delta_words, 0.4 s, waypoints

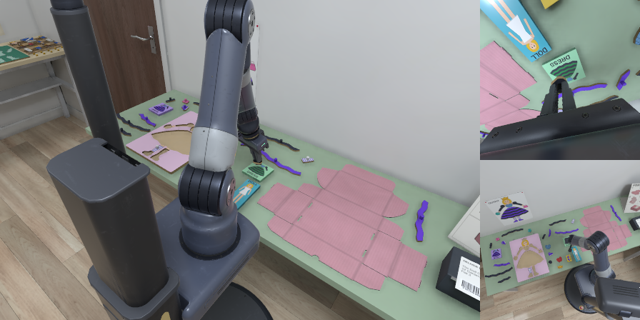R 79 667 874, 24 95 19, -64 1 77, 10. Base. Camera 763, 1 61 79, 100 -2 0

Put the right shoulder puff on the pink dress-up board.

R left 95 away 122 ccw 7 close 10 B500500500
